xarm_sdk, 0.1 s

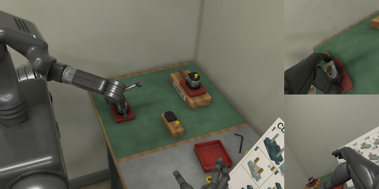R 394 -123 279, 33 93 -13, 89 -27 36, 96, tips 15 -12 123, 21 106 124, 4 106 125, -13 107 122, -28 104 102. L 341 430 38, 20 1 -98, 2 -100 0, 87, tips 15 3 125, 24 -96 125, 7 -101 125, -10 -40 63, -22 -40 57. Base. Camera 86 -552 955, 26 72 -64, 94 -33 0
right.set_servo_cartesian([394.5, -123.2, 279.1, 110.4, -67.3, 141.3])
right.set_gripper_position(850)
right.move_thumb(14.9, -12.0, 123.1)
right.move_index(21.1, 105.6, 124.2)
right.move_middle(3.9, 106.3, 125.3)
right.move_ring(-12.6, 106.7, 121.6)
right.move_little(-28.1, 104.4, 102.2)
left.set_servo_cartesian([341.3, 430.3, 38.5, -179.9, -11.5, 0.9])
left.set_gripper_position(768)
left.move_thumb(14.8, 2.9, 124.5)
left.move_index(24.1, -96.4, 125.3)
left.move_middle(6.5, -101.3, 125.1)
left.move_ring(-9.7, -40.1, 63.0)
left.move_little(-21.6, -39.7, 56.6)
base.move(0.0, 0.0, 0.0)

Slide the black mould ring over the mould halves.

right.set_servo_cartesian([394.4, -123.1, 279.2, 110.5, -67.4, 141.2])
left.set_servo_cartesian([340.9, 430.4, 39.2, -180.0, -11.5, 0.9])
left.set_gripper_position(766)
left.move_thumb(14.9, 2.8, 124.5)
left.move_index(24.1, -96.6, 125.2)
left.move_middle(6.5, -100.1, 125.1)
left.move_ring(-9.8, -40.4, 64.7)
left.move_little(-21.7, -39.8, 58.8)
base.move(-0.1, 0.1, 0.0)
